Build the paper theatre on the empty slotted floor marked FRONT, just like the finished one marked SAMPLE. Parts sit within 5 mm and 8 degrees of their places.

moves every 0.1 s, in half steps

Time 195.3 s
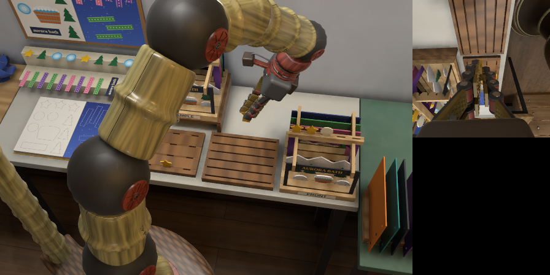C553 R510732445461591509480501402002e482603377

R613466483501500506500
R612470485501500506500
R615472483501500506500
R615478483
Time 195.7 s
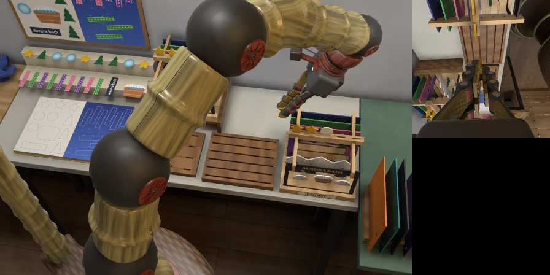C553 R533726442456589510480501402002e495608377

R617482483502500504500
R615492483
R615504483502500504500
R603524484
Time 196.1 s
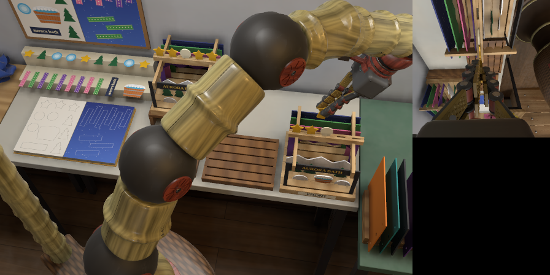C553 R559724438453588511480501402002e510617378

R588542486
R559556491
R535558496
R512546497
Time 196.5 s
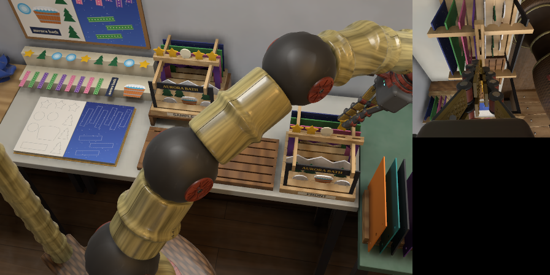C553 R571736436453587510480501402002e521628380

R502530498
R498512500
hold
hold
hold
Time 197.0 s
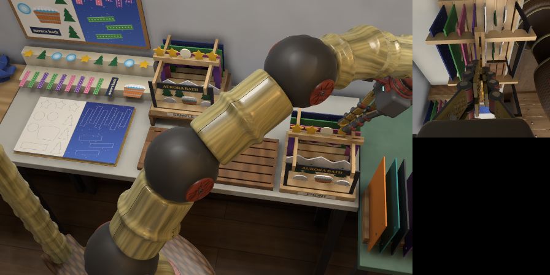C553 R571738436453588511480501402002e522630381

hold
hold
hold
R496496500
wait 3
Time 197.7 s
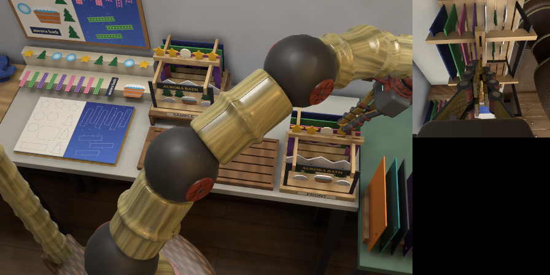C553 R571738437453588511480501402002e522630381

R498506498
R498514498
R498518498
R500510500
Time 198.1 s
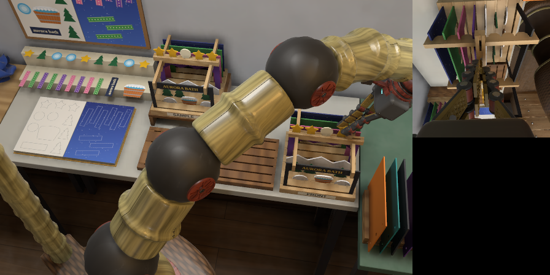C553 R571742437453588511480501402002e523631381

R500504498
R502498498
R498496498498500496500
R496496500497500490500
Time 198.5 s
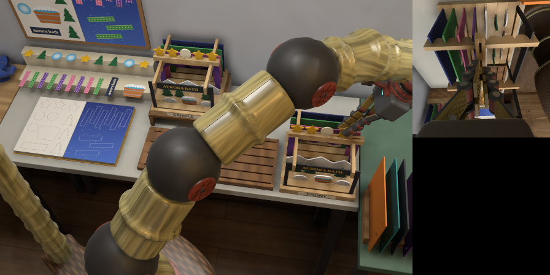C553 R572742437455588510480501402002e523632381

R492498501496500481500
R490498501497500477500
R490500501497500477500
R490504499496500479500
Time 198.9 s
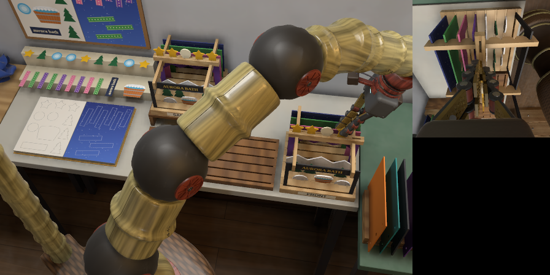C553 R570743437468594508480501402002e516626381

R494508499
R496506500499500494500
hold
R498500498
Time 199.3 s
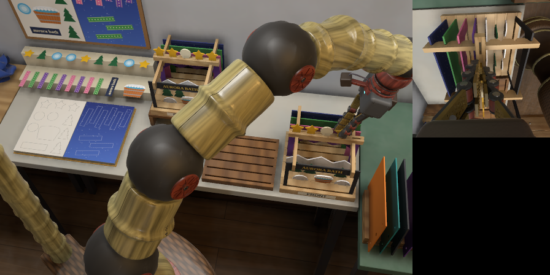C553 R570744437472596507480501402002e514624382

hold
hold
hold
R498498500500500500510
R498498500500500500507
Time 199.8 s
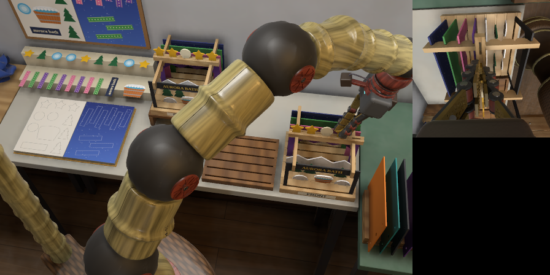C553 R570744437472596507480501402002e514624382

hold
hold
hold
R498496498
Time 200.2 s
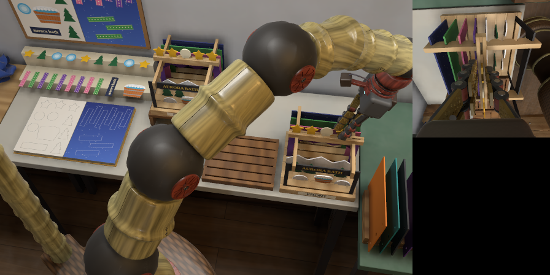C553 R570745437472596507480501402013e514624382

R498492498
R498474498
R496454498
R484434498
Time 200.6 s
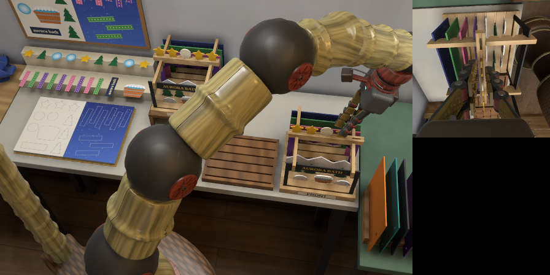C553 R569739437472596507480501402013e513622381

R466426498
R435436503500500498500
R407456501498500498500
R387480503498500496500
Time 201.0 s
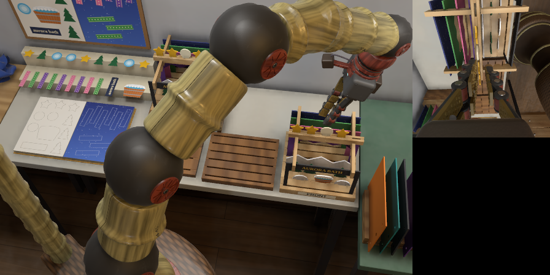C553 R556729438473596507480501402013e502612377

R383494503499500492500
R381506502497500490500
R381510500497500490500
R383514503497500488500
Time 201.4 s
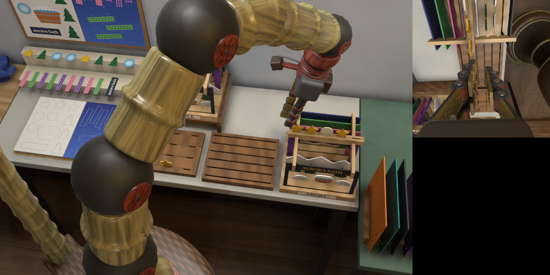C553 R535730439480598505480501402013e486603374

R385518501498500486500
R385522501498500486500
R387522501498500486500
R387524501498500486500
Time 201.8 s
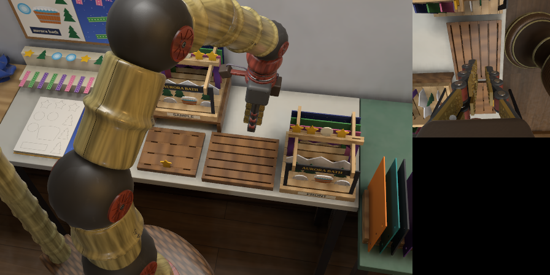C553 R509735440492600503480501402013e471598372

R387526499498500486500
R387530499497500488500
R389532501497500488500
R391536502497500488500
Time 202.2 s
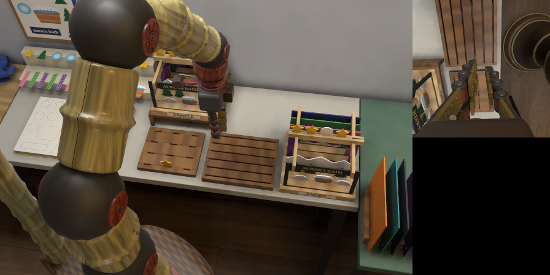C553 R486742441503600500480501402013e460597372

R391538502499500490500
R391542500499500492500
R396548498499500494500
R401556501500500496500
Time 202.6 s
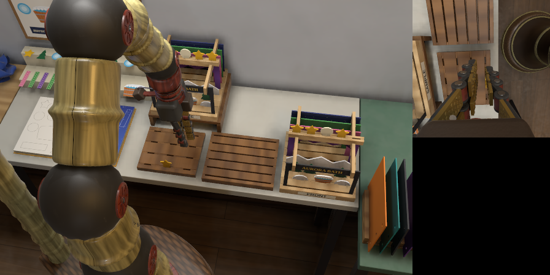C553 R465752442510599499480501402013e451600377

R409564500500500498500
R432566500
R454562499
R478546497
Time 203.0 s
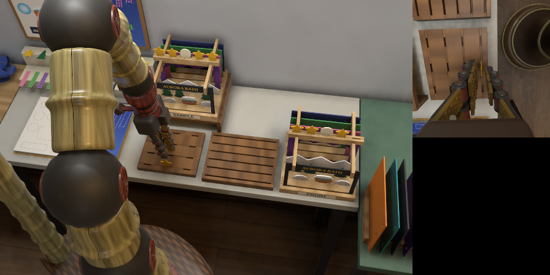C553 R452765442511599498480500402013e445607386

R492528499
R500512498
R500502496
hold
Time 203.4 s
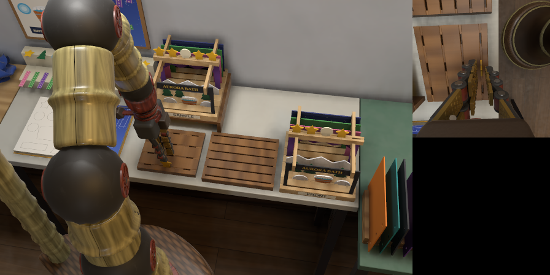C553 R451768442510599499480501402013e445609389

hold
hold
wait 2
R504496496
hold
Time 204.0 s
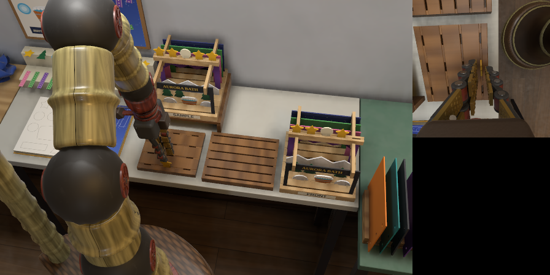C553 R452768442510599499480501402013e445609389

hold
hold
R498506500
R498518500
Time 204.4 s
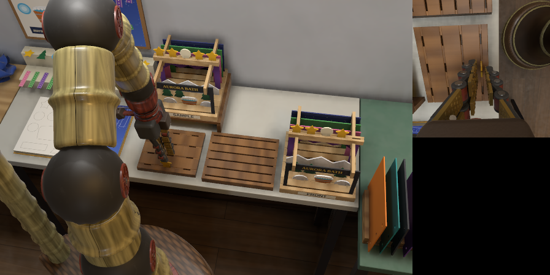C553 R452769442510599499480501402013e445609389

R500526498
R500528498
R500526498
R498524496
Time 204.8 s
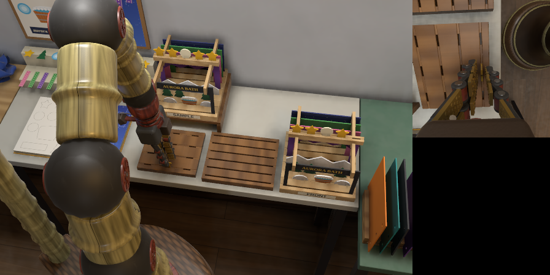C553 R452775442510599498480500402013e445613393

R500518498
R500512498500500500487
R500506498
hold
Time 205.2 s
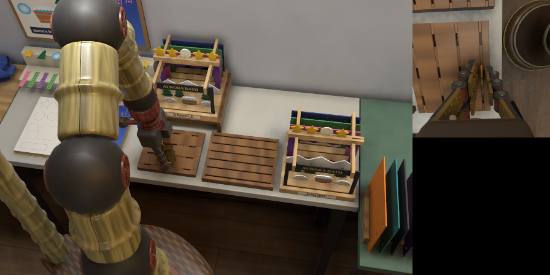C553 R452778442510599498480500402013e445615396

R500500498
hold
hold
hold
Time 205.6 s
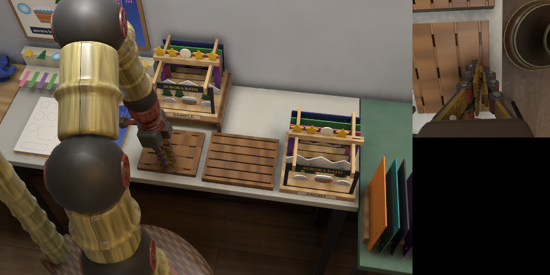C553 R452778442510599498480500402003e445616396

hold
hold
R500484498
R500468498
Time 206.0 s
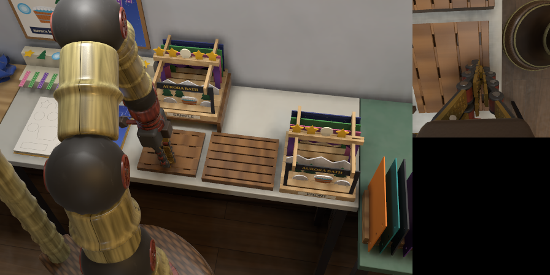C553 R452777443510599498480500402002e445615395

R506448497502500500500
R517434496
R543422495
R567416494
